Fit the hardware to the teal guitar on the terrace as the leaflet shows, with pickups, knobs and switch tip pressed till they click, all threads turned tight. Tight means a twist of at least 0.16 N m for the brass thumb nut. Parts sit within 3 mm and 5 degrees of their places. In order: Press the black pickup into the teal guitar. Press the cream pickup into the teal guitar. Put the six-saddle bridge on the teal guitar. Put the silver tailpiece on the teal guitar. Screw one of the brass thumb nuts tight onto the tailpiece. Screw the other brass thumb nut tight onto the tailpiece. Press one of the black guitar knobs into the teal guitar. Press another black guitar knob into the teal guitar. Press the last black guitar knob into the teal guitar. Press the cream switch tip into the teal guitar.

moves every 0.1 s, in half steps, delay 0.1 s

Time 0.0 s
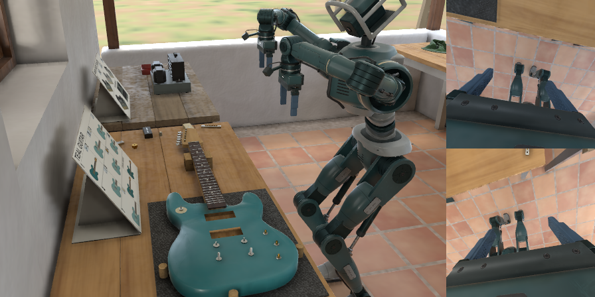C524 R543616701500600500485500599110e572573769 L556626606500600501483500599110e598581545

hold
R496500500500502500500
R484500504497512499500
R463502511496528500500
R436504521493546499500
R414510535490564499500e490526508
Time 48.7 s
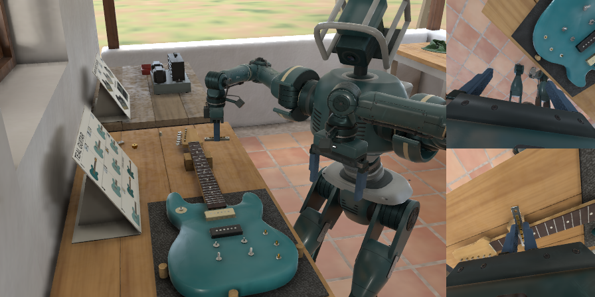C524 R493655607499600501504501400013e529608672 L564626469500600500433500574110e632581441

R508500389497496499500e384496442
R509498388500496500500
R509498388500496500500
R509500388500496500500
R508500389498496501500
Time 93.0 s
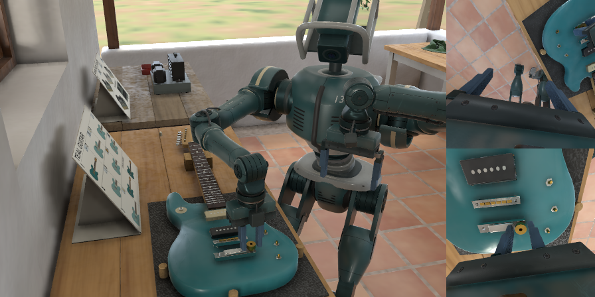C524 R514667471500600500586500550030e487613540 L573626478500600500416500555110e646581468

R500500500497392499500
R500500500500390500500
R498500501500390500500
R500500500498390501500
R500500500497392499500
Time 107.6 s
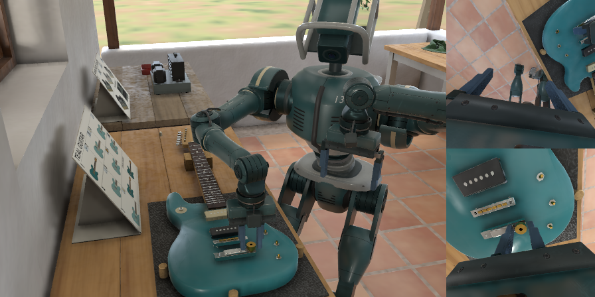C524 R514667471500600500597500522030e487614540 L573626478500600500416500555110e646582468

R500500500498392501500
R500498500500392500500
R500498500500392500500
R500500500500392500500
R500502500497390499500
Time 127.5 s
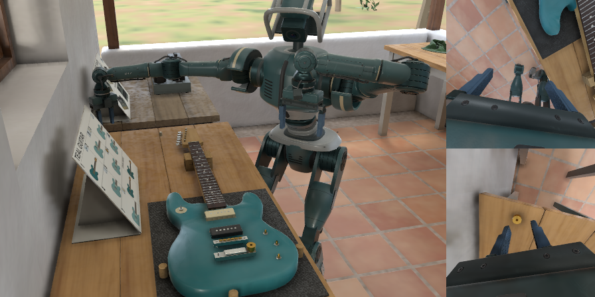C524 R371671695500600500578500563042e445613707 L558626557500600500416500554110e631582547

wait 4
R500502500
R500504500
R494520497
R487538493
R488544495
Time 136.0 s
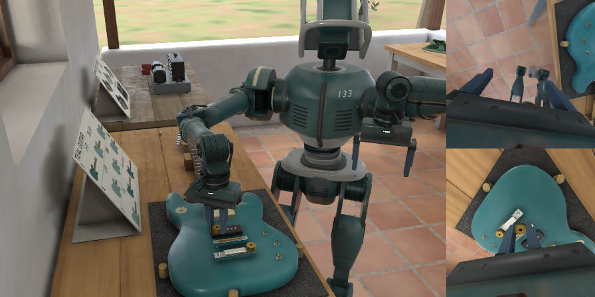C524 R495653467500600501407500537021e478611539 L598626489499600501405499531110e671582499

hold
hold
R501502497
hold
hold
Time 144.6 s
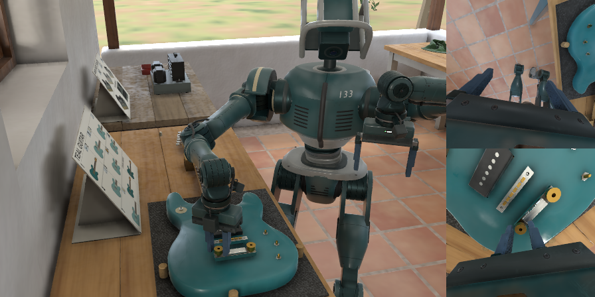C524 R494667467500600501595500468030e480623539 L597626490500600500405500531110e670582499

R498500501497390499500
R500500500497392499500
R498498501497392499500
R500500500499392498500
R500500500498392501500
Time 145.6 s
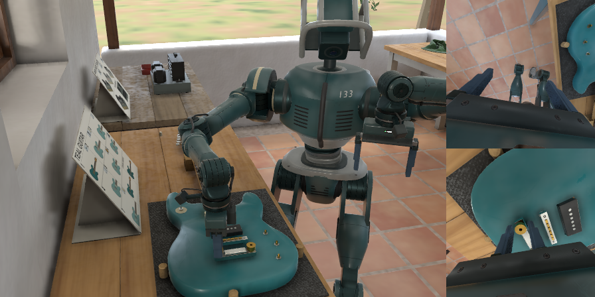C524 R494667467500600501493499600030e479619539 L597626490500600500405500531110e670582499

R500500500499390498500
R500500500500390500500
R500498500498392501500
R500498500497392499500
R500500500499414498500
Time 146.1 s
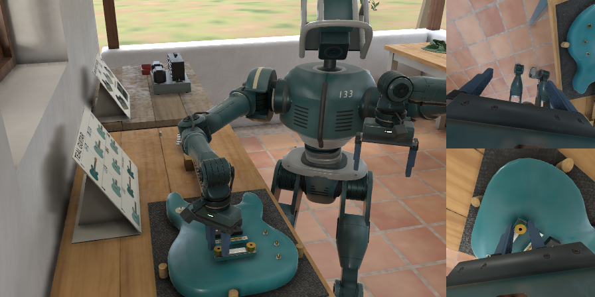C524 R494667467500600501409500541030e478617539 L597626490500600500405500531110e670582499

R500500500500456500500
hold
R500500500
R500500500500500500470
hold
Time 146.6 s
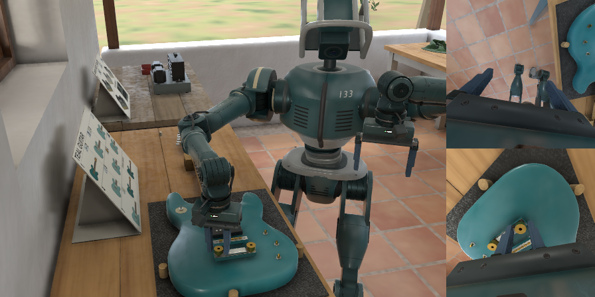C524 R494667467500600501403500523030e478616539 L597626490500600500405500531110e670582499

hold
hold
hold
hold
R500500500500524500500
R500500500500566500500
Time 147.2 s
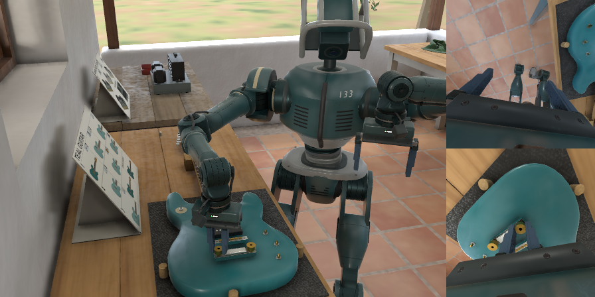C524 R494667467500600501403500524020e478616539 L597626490500600500405500531110e670582499

R500500500502598499500
R500500500503610501500
R500500500503610501500e504514500
R500500500503610501500
R500500500503610501500
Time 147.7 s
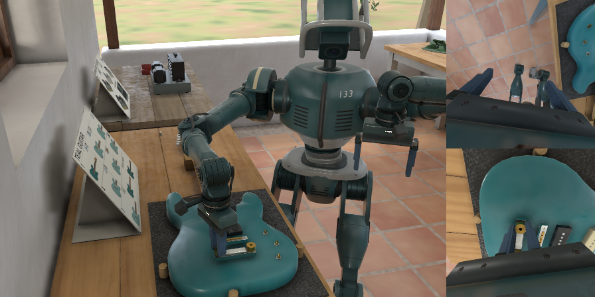C524 R494667467500600501466499594020e479619539 L597626490500600500405500531110e670581499

R500500500503610501500
R498500501503610501500
R498500501503610501500
R498500501503610501500
R500500500503610501500
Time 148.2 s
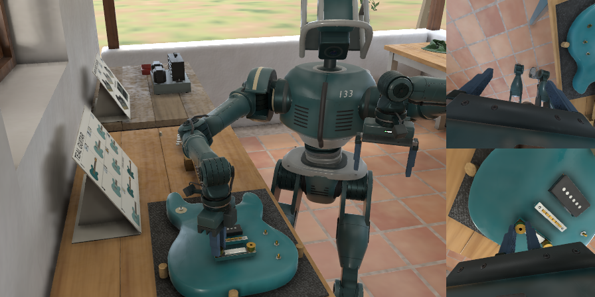C524 R494667467500600500560500580020e479620539 L597626490500600500405500531110e670582499

R500500500504610500500
R498500501504610500500
R498500501502610499500
R498500501502612499500
R498500501503612501500
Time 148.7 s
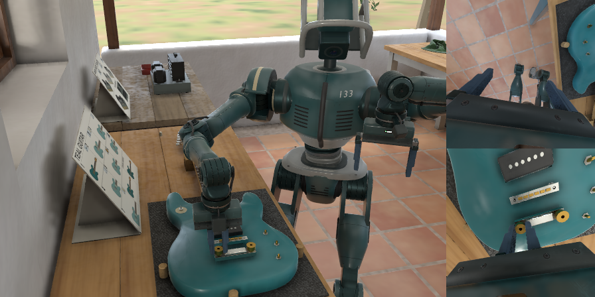C524 R494667467500600501600500503020e480621539 L597626490500600500405500531110e670582499

R498500501503610501500
R498500501503610501500
R498500501503610501500e508516498
R498500501503610501500
R498500501503610501500
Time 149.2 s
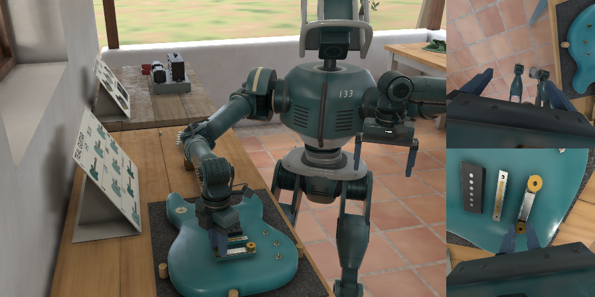C524 R494667467500600501557500418020e480623539 L597626490500600500405500531110e670582499

R498500501503610501500
R498500501503610501500
R498500501503610501500
R498500501504610500500
R498500501504610500500
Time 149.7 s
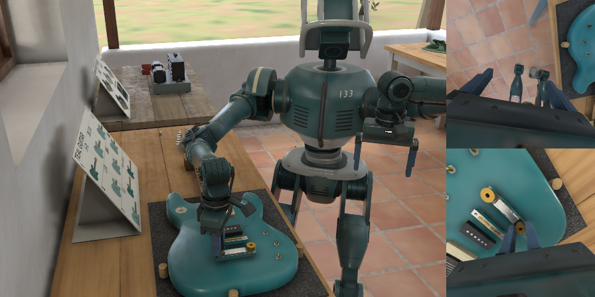C524 R494667467500600500463500407020e481626539 L597626490500600500405500531110e670582499

R498502501504610500500
R498502501503586501500
R498500501503544501500
R498500501502514499500
hold
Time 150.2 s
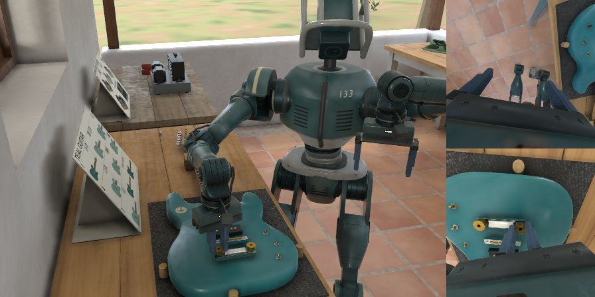C524 R494667467500600501412501453020e483628539 L597626490500600500405500531110e670582499

hold
R498500501500498500510
hold
hold
hold
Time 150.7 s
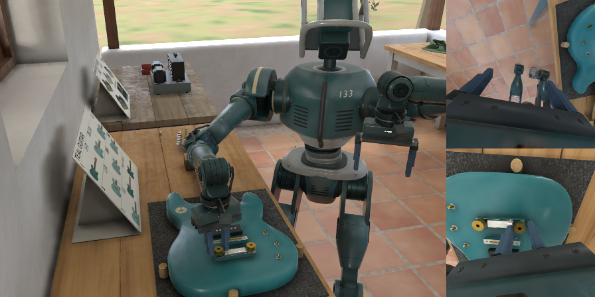C524 R494667467500600501412500453030e483628539 L597626490500600500405500531110e670582499

R502500499500476500500
R502500499500434500500
R500500500499404498500
R500500500499392498500
R500500500497392499500
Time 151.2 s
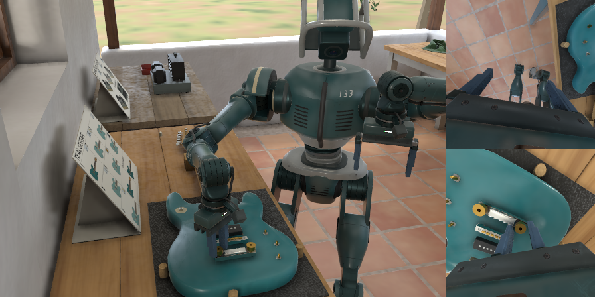C524 R494667467501600501445501417030e482627539 L597626490500600500405500531110e670582499

R500500500498392501500
R500500500498392501500
R500500500497390499500
R500500500497390499500
R500500500499392498500
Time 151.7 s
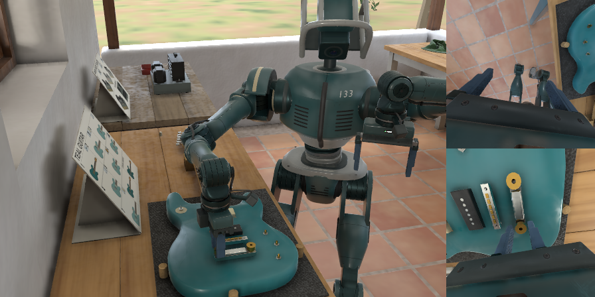C524 R494667467500600501539501408030e481624539 L597626490500600500405500531110e670582499

R500500500500392500500
R500500500497392499500
R500500500497390499500
R500500500497390499500
R500500500497392499500e498500501
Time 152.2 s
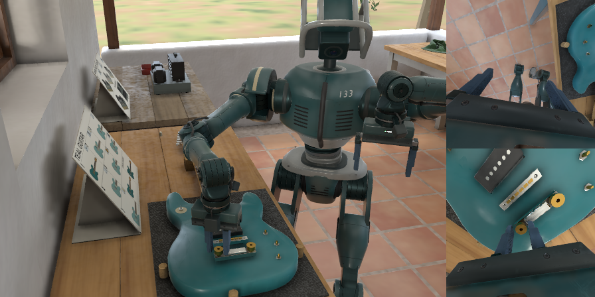C524 R494667467500600501600500491030e480621539 L597626490500600500405500531110e670582499

R500500500499392498500
R500500500500392500500
R500498500498390501500
R500500500497390499500
R500500500497392499500
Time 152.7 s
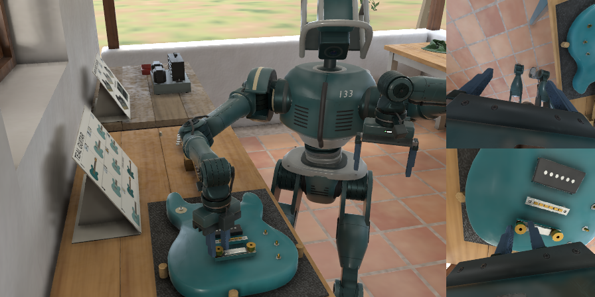C524 R494667467500600501563499578030e479620539 L597626490500600500405500531110e670582499

R500500500499392498500
R500500500499392498500
R500500500497392499500
R500500500497390499500
R500500500498390501500
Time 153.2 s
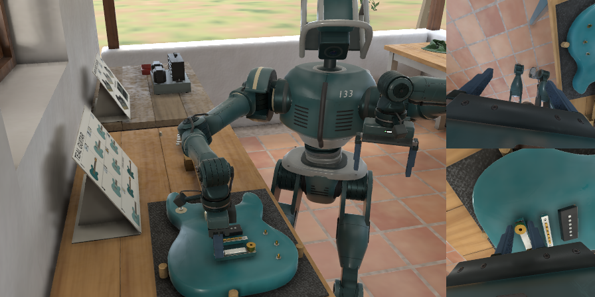C524 R494667467501600501480499598030e479618539 L597626490500600500405500531110e670582499

R502500499500392500500
R502500499499392498500
R500500500499392498500
R498500501497414499500
R500500500498456501500
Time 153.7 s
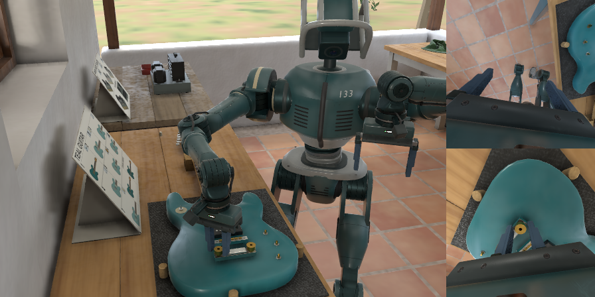C524 R494667467501600501406500534030e478617539 L597626490500600500405500531110e670582499

R500500500500488500500
hold
R500500500500500500470
hold
hold
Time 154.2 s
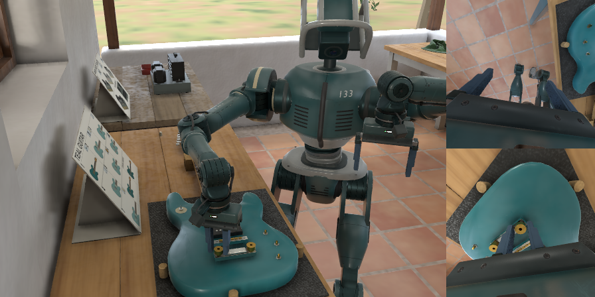C524 R494667467500600501404500528023e478617539 L597626490500600500405500531110e670582499

hold
hold
hold
R500500500500524500500
R500500500503566501500
R500500500503596501500
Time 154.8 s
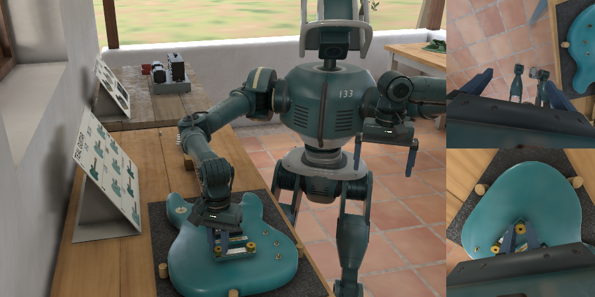C524 R494667467500600501408500540020e478617539 L597626490500600500405500531110e670582499

R500500500503608501500
R500500500501608502500
R498500501503608501500e503512501
R498500501503610501500
R498500501503610501500
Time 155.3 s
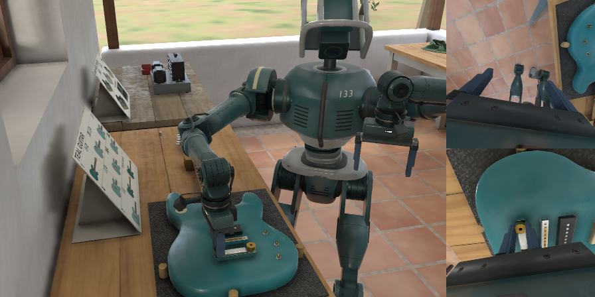C524 R494667467501600501480499598020e479618539 L597626490500600500405500531110e670581499

R498500501503608501500
R498500501503608501500
R498500501503610501500
R498500501504610500500
R498500501504610500500
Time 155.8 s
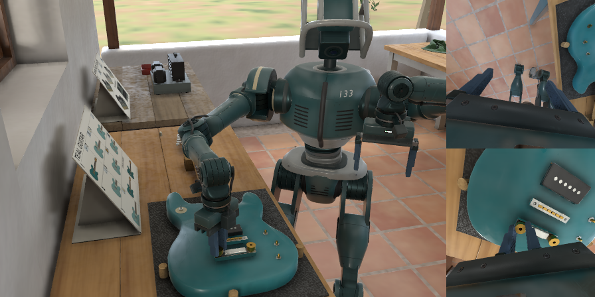C524 R494667467500600500571500571020e479620540 L597626490500600500405500531110e670581499

R498500501504608500500
R498500501503608501500
R498500501503610501500
R498500501503610501500
R498500501503608501500e506514499
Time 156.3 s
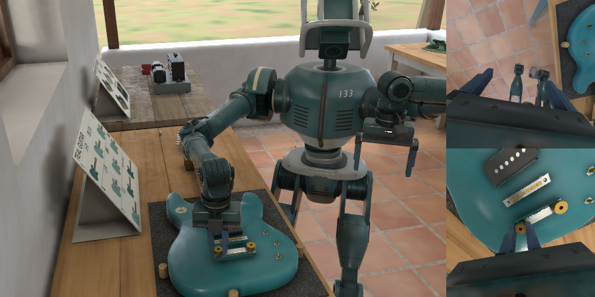C524 R494667467500600501596500471020e480622539 L597626490500600500405500531110e670581499

R498500501503608501500
R498500501503610501500
R498500501503610501500
R498500501503608501500
R498500501503608501500
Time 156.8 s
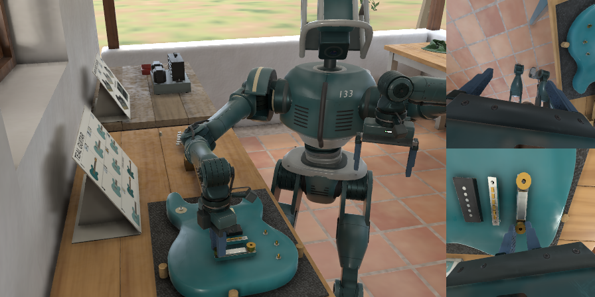C524 R494667467500600501529500404020e481625539 L597626490500600500405500531110e670581499

R498500501503610501500
R498500501503610501500
R498500501504608500500
R498500501504608500500
R498500501503610501500
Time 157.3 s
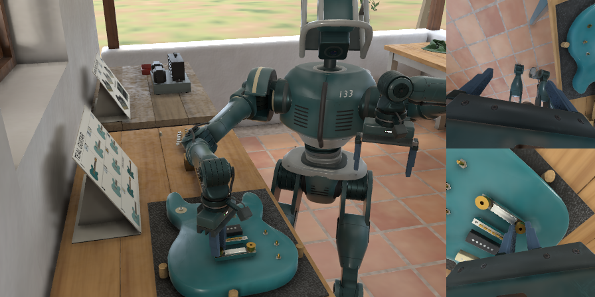C524 R494667467500600501445501416020e482626539 L597626490500600500405500531110e670581499

R498500501503586501500
R498500501502544499500
hold
hold
R498500501502500499510
